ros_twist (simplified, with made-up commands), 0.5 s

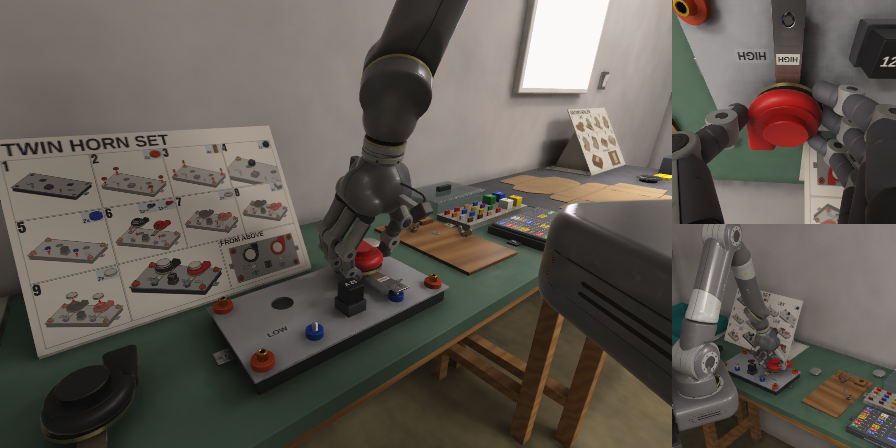R 411 276 72, 24 7 -97, -44 90 -4, 73, tips 0 -48 176, 30 36 177, 0 48 178, -30 39 178. Camera -110 383 327, 93 -11 -36, -11 -99 0

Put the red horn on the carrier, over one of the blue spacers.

twist: {linear: {x: 0.000, y: 0.000, z: 0.000}, angular: {x: 0.00, y: 0.00, z: 0.00}}
gripper: {position: 0.084}
thumb: {thumb_x: 0.000, thumb_y: -0.046, thumb_z: 0.004}
index: {index_x: 0.000, index_y: 0.022, index_z: 0.001}
middle: {middle_x: 0.000, middle_y: 0.040, middle_z: 0.004}
ring: {ring_x: 0.000, ring_y: 0.029, ring_z: 0.002}
